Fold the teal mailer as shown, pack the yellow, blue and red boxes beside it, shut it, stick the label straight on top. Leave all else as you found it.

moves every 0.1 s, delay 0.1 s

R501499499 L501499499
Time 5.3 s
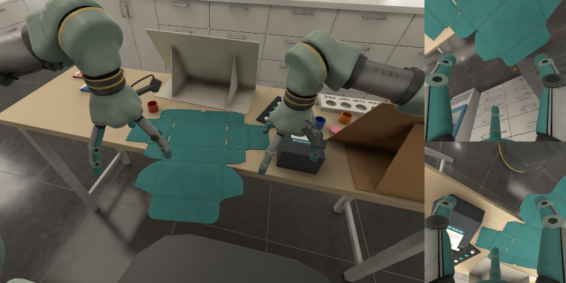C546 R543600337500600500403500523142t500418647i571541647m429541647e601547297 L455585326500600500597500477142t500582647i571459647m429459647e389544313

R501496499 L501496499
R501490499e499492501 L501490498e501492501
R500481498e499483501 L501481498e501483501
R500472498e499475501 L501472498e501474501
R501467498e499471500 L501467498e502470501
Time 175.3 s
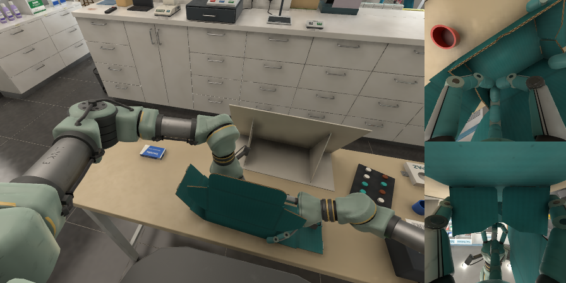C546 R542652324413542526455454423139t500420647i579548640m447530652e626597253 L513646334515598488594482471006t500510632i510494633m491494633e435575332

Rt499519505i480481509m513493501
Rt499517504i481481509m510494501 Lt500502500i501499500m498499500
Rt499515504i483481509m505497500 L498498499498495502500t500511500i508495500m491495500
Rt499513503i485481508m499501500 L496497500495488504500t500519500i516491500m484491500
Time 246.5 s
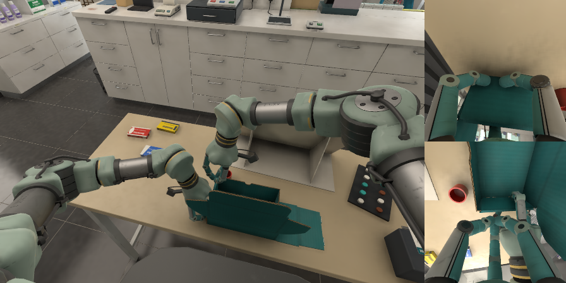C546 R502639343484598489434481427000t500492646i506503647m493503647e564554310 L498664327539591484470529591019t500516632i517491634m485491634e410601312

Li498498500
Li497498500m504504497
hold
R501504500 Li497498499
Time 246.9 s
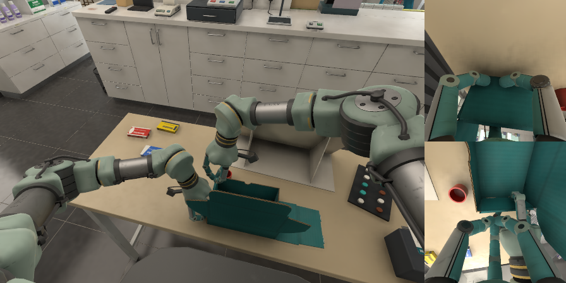C546 R502639343484598489434481427000t500492646i506503647m493503647e564554310 L498664327539591484470529591019t500516632i516491634m485491634e410601312

R502510502 Lt500499501i496498499m505504496
R502515503 Lm505505496
R502515503
R502513502501501500500 Li496499498
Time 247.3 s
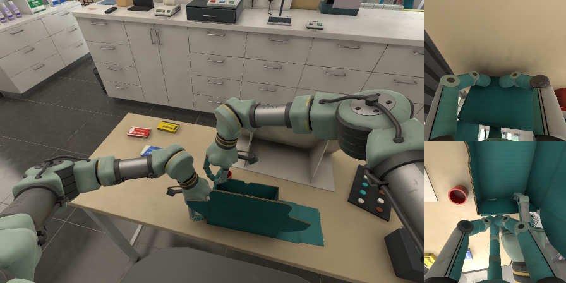C546 R503643344484598489434481427000t500492646i506503647m493503647e563557310 L498665327539591484470529591019t500516633i516491634m485491634e410601312

R501511500 Li495499498m506505495
R501507499
R501505498 Li495499498
R501506498t500510495i486492491m515491491
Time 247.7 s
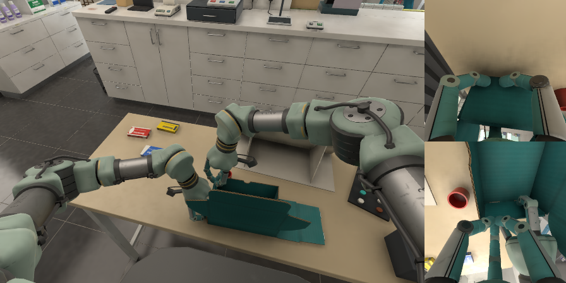C546 R503646345484598490433481428000t500492646i506504647m493503647e562559310 L498665327539591484470529591018t500516633i515491633m485491633e410601312

R501508498t500518489i476486481m525485480 Li495499498m507505495
R501509498t500523485i471482474m531482473 Lt500500499
R501510498t500518489i474484480m528484479 L501499499i495499498
R501511498t500514492i479487486m523487484 L501499499500500500500t500499499m508504494
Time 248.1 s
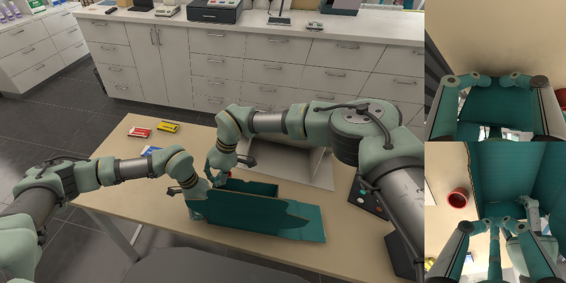C546 R503646346483598490434481428000t500494645i504504646m494503646e562560310 L498665328539591484470529591018t500517633i515492633m485492633e410601313

Rt500510495i484490490m519490489
Rm518490489 Li494498497
Rt500512494i482489489m520489488
Rt500513493i481488488m521489487
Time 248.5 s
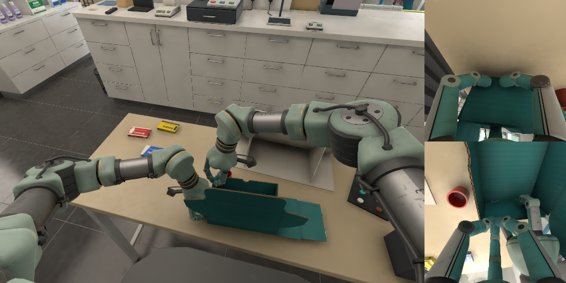C546 R502647346483598490434481428000t500494645i504504646m494503647e562560311 L498665328539591484470529591017t500517633i515492633m485493633e410601313

Rt500514492i480487486m522488485 Li494498498m508503494
R503511497499500499500i479487485m523487484 Lt500498499
Rt500515491i479486484m524487483 Lm509503494
Rt500516490i478486483m525486482
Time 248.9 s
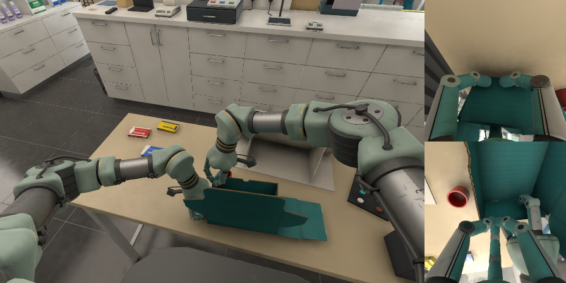C546 R502646346483598490434481428000t500494646i504504646m494503647e562560311 L498665328538591484470529591017t500517633i515492632m485493633e410601313

Rt500517490i477485482m525486481 Li493498498
Rt500518489i476485481m526485480
Ri475484480m527485479 Lm509503494
R503509497t500516490i477485482m525485481
R503507497t500510494i484490489m518490488
R503504497t500503498i492495496m509494495 Lm510502494
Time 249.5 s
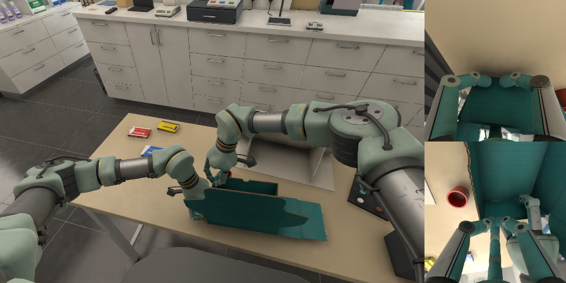C546 R502646346483598490434481428000t500494646i504504646m494503647e562560310 L498665328538591484470529591017t500516633i515492633m485492633e410601313

R502502497t500501499i496497498m505496497
R502502497t500504497i492495495m509494494
Rt500512494i484490489m519489488
Rt500508496i489492493m515492492
